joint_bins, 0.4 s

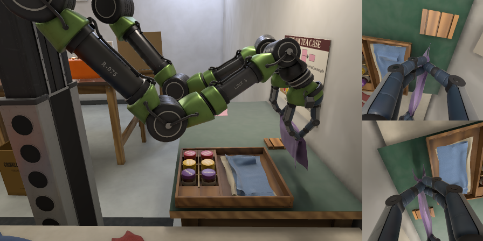R joints -17 32 88 -15 -83 -161, 678 -73 183, 0 -1 -100, -99 11 0, 0, tips 0 -4 146, 12 8 147, -12 8 147. L joints -10 31 90 -9 -82 -167, 686 135 183, 0 -1 -100, 100 8 0, 0, tips 0 10 145, 12 0 146, -12 -2 146. Torso joints 670. Base. Camera 407 -751 487, -9 93 -35, 100 8 -5

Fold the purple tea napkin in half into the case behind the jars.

128 128 128 128 128 128 0 128 128 128 128 128 128 128 128 128 128 128 128 128 128 128 0 128 128 128 128 128 128 128 128 128 128 128 128 128
